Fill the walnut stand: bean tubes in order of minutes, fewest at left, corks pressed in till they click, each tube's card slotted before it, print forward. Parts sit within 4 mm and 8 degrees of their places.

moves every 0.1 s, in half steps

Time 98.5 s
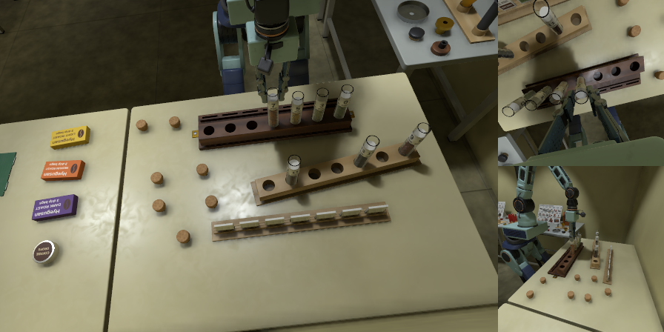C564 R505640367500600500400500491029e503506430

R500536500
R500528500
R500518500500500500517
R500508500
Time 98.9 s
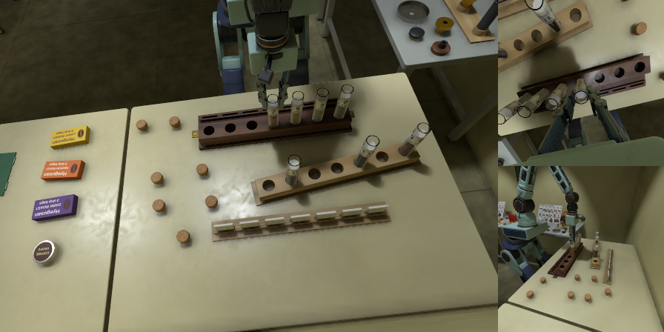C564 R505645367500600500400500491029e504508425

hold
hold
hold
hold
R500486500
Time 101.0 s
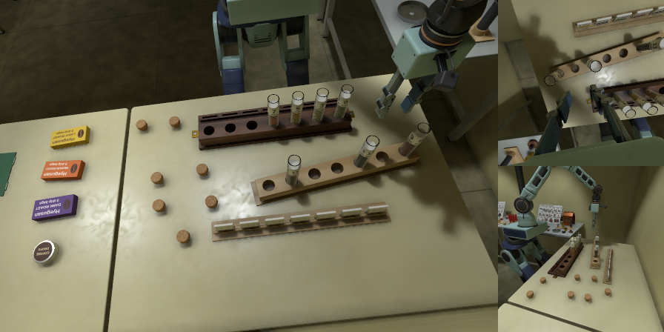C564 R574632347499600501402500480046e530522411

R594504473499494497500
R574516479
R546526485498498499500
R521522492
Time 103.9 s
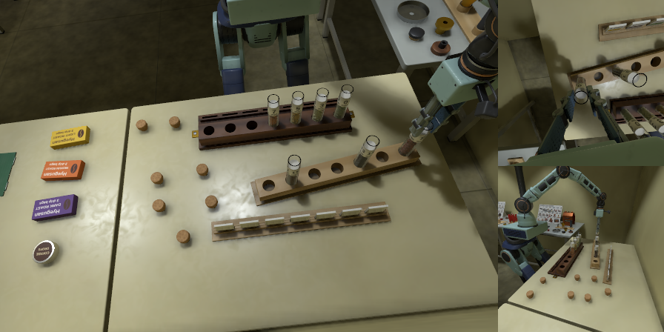C564 R591643342500600500403500477029e541535403

R493428502
R467440513500502500500
R437462520500504500500
R414482528
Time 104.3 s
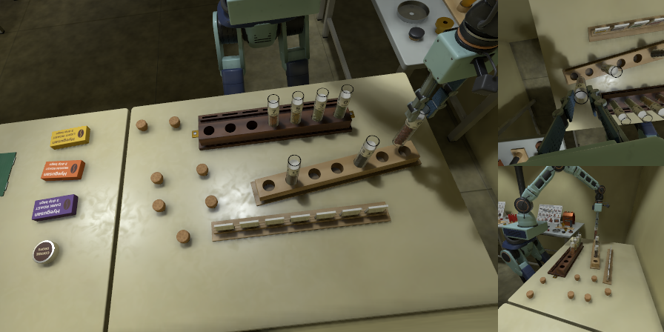C564 R584632344500600499402500478029e535526409

R399492529502504501500
R396496526502504501500
R394496519502504501500
R391496514502504501500
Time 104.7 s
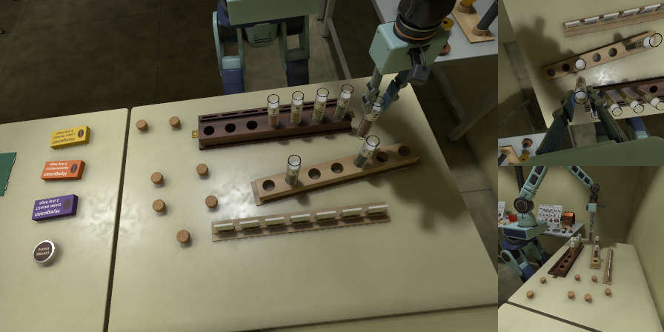C564 R559631350501600500402501481029e523516416

R392496511501504503500
R391498508501504503500
R394498505502504501500
R392496504500504500500
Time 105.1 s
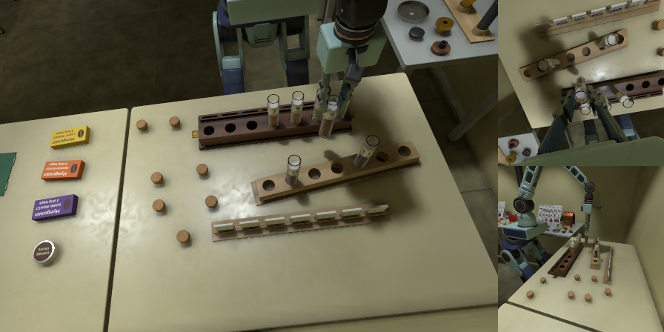C564 R535630352501600500401501484029e513511421

R392496504499504502500
R391496506499504502500
R393496507502504501500
R392496517502504501500
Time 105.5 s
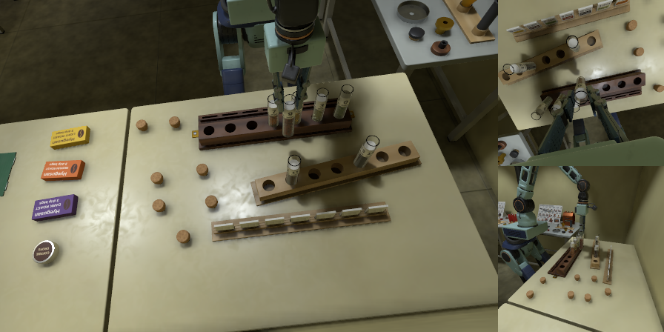C564 R511629353501600500401501487029e505508425

R399498527499504502500
R409498543499504502500
R425502554
R448514547500502500500
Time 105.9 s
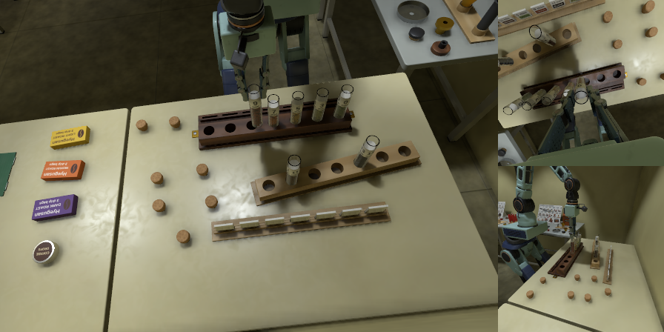C564 R493630363501600500401501489029e500506432

R470524530
R485522514501502503500
R494512505
R500504500
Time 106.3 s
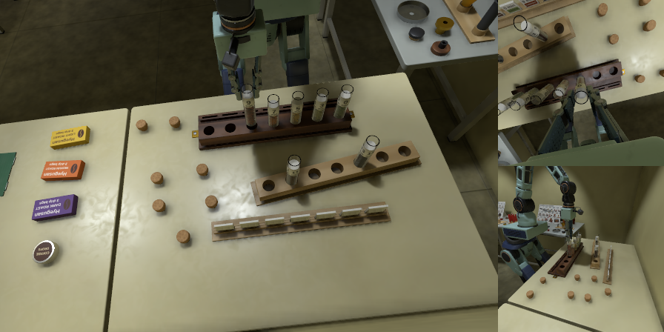C564 R490633366500600500400500490029e499505432

hold
hold
R500500500
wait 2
R500508500
R500518500
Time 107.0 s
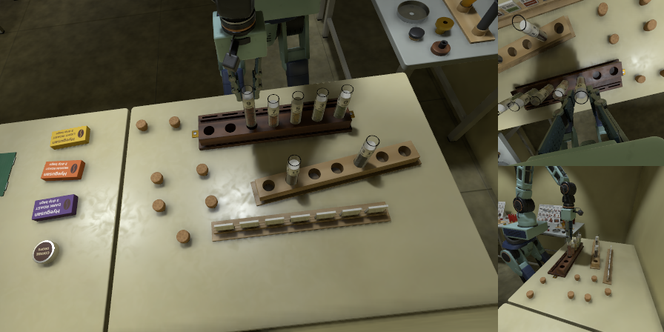C564 R490635366500600500400500490029e499506432

R500528500
R500532500
R500536500
R500536500
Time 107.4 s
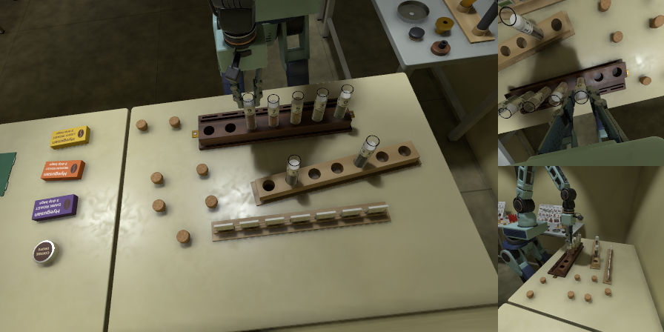C564 R490642366500600500400500490029e499508427

R500530500
R500518500500500500517
R500508500
hold
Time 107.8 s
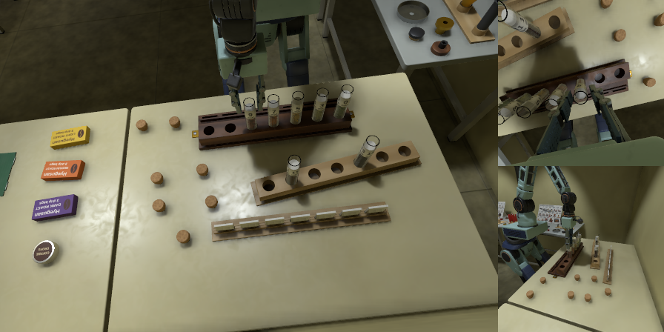C564 R490646366500600500400500490046e498509423

hold
hold
hold
R500486500
R501472498
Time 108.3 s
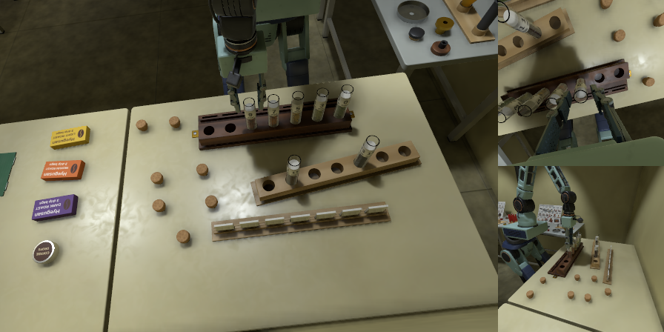C564 R490644366500600500400500490046e498509424

R504454493
R512446481500498500500
R529456454500494500500
R545476430502492501500
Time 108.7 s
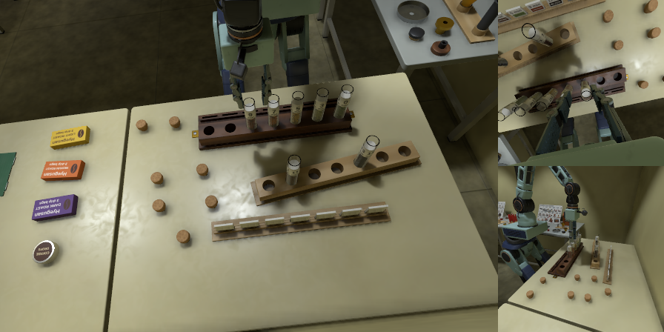C564 R494634359500600500401500487046e500507428

R554490414502492501500
R554496412500492500500
R554496412498492499500
R555498410498492499500
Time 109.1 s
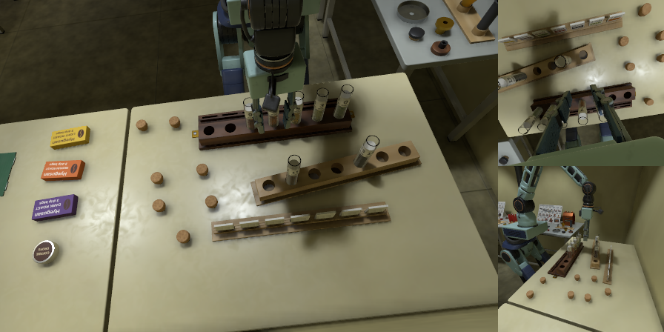C564 R505633342499600501402500482046e503514415

R553502416498492499500
R548506427499492497500
R534516444
R521524465498498499500
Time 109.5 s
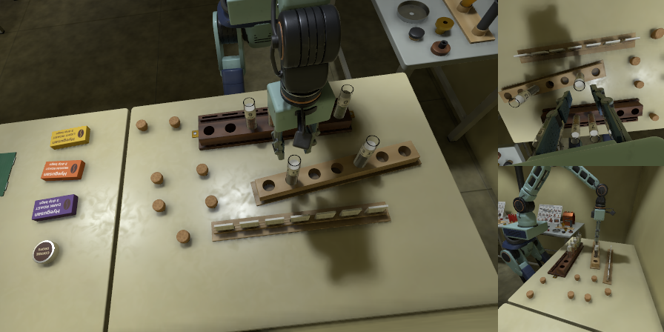C564 R515635325500600501403500477046e507523403

R509520484
R504510495
hold
hold
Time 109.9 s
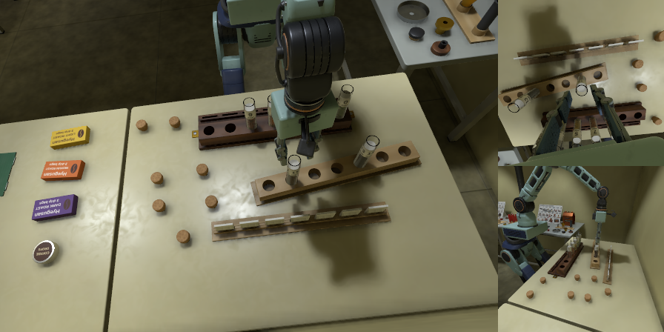C564 R516637324500600500403500477046e508525400

hold
R497512501
R496526501
R497538501
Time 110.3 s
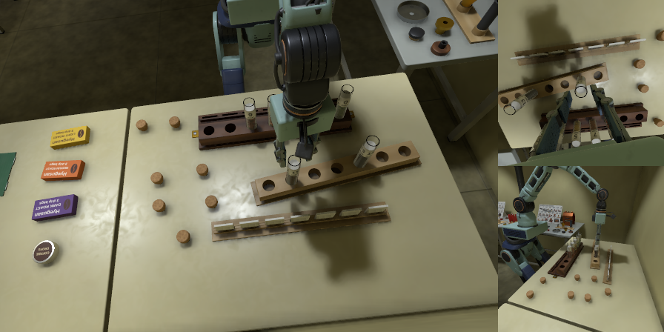C564 R515641324500600500403500477046e508525400

R500542500
R500534500
R500522500
R500510500
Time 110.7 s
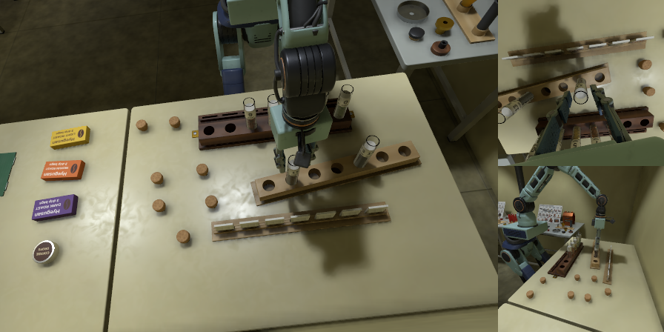C564 R516648324500600500403500477046e508528397

hold
hold
R500500500500500500460
R500500500500500500460
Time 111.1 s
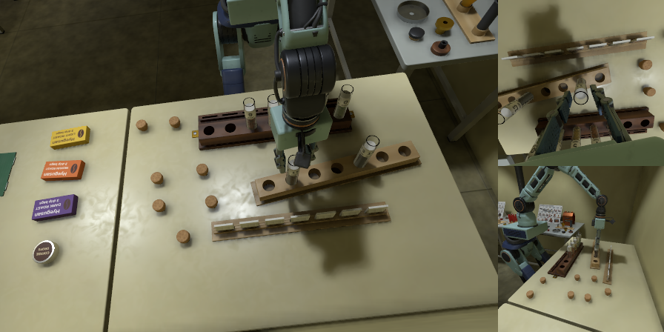C564 R516648324500600500403500477042e508528397

R500500500500500500460
R500500500500500500463
hold
hold
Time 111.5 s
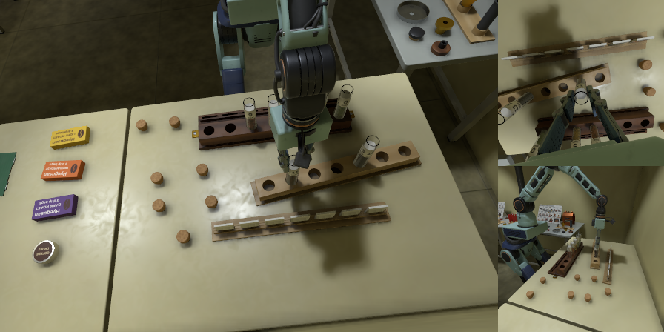C564 R516648324500600500403500477029e508528397

hold
hold
R500486500
R500470500
R497446501
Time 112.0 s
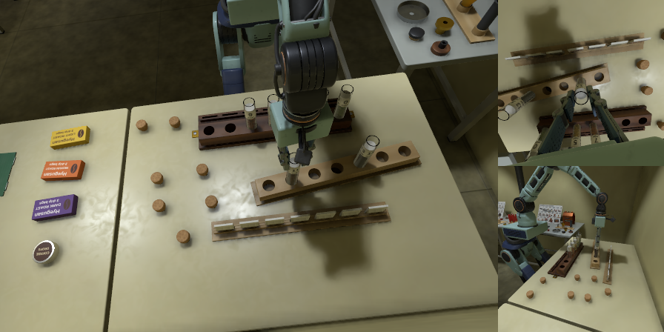C564 R516643324500600500403500477029e508527398

R493432508
R473440527500504500500
R451462550500506500500
R434478563500506500500
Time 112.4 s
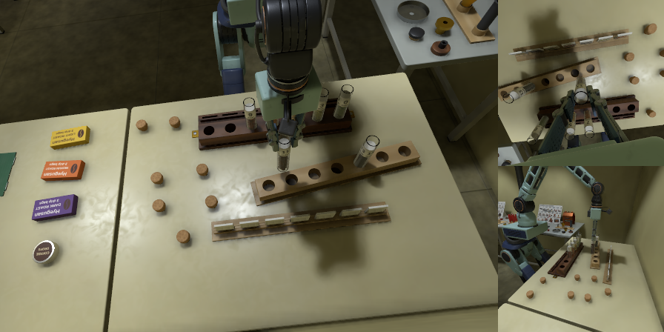C564 R508632331500600499402500480029e505519407

R428488570502506501500
R425492573502508501500
R426492571502508501500
R425492573502506501500
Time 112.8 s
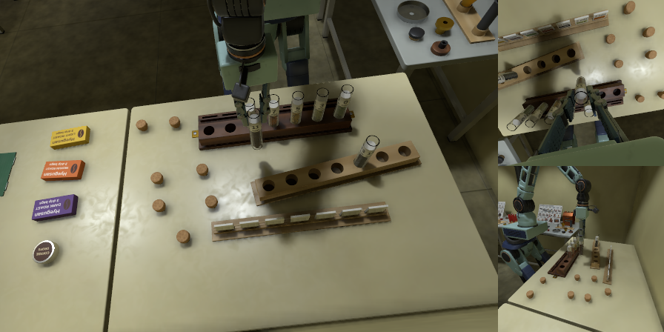C564 R492630347500600499401500485029e499511419

R426494571502506501500
R431496569502508501500
R436500564502506501500
R452512548502504501500
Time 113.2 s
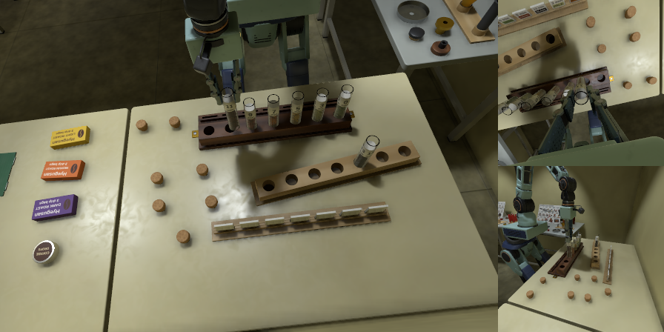C564 R477630362500600500401500489029e495507429

R470522528
R486520512
R494510505
hold
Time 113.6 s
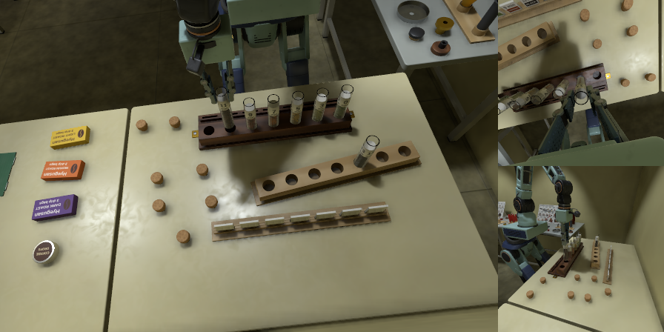C564 R474634365500600500401500490029e494507429

hold
hold
R500512500
R499524502
R499532502
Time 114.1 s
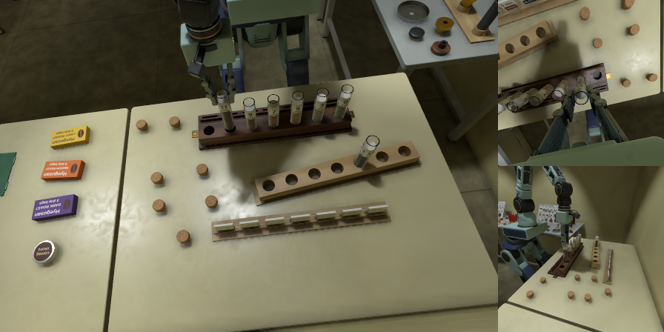C564 R474636365500600500401500490029e494507428

R498532499
R501536498
R500546500
R500530500
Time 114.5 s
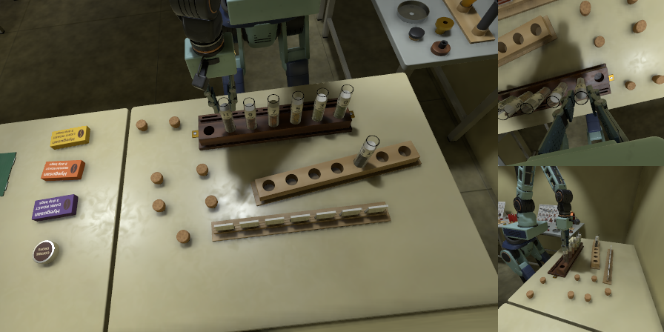C564 R474643365500600500401500490029e493510422

R499516502498502499517
R500508500
R500502500499500502500
hold
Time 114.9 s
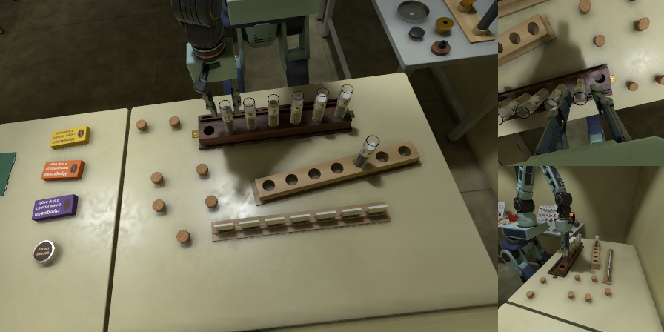C564 R474647365501600500400501491045e492511421

hold
hold
R500486500
R501468498
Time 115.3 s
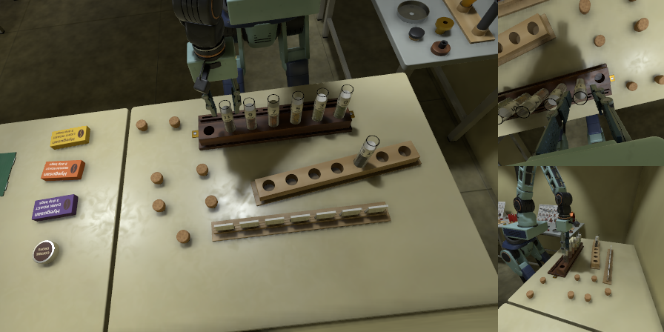C564 R474645365500600500400500490046e493510422

R505446497
R514436496501498498500
R542450486
R573474474502496501500
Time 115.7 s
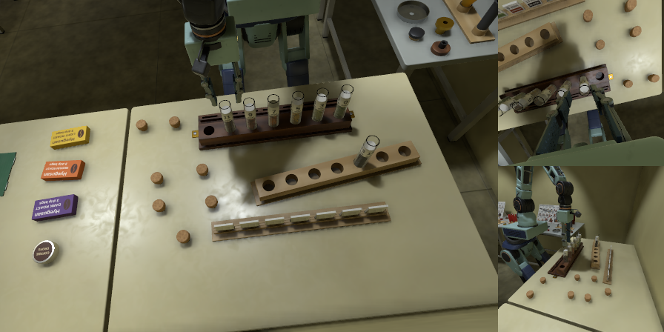C564 R478634363501600499401500490046e495507429

R594492468502494501500
R602498467500496500500
R603500465500496500500
R607502464500494500500
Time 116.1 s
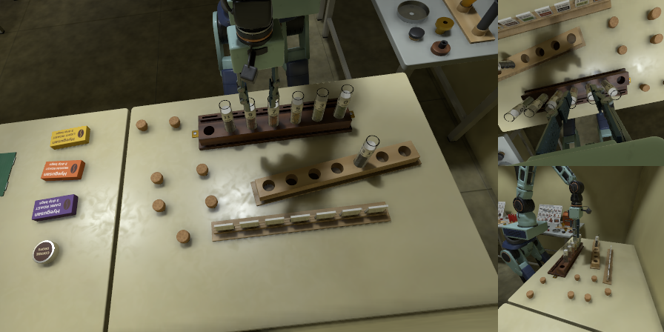C564 R500632356500600500401500486046e501508425

R606502464
R604500463499496497500
R603500465501494498500
R605500466e545522470
